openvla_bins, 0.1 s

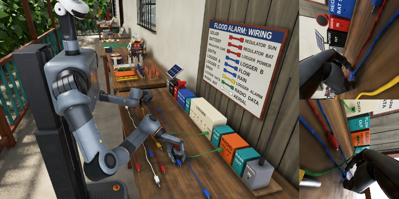R 135 284 898, 17 95 -25, 98 -19 -7, 10, tips 15 28 123, 25 66 125, 6 44 75, -13 41 66. L -29 2 1456, -18 36 92, -87 39 -32, 12, tips 15 -26 123, 25 -66 125, 6 -44 74, -13 -40 67. Base. Camera 1499, -1 -89 -45

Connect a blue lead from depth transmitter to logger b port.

128 128 128 128 128 128 12 128 128 128 128 128 128 128 128 128 128 128 128 128 128 128 128 128 128 12 128 128 128 128 128 128 128 128 128 128 128 128 128 128 128
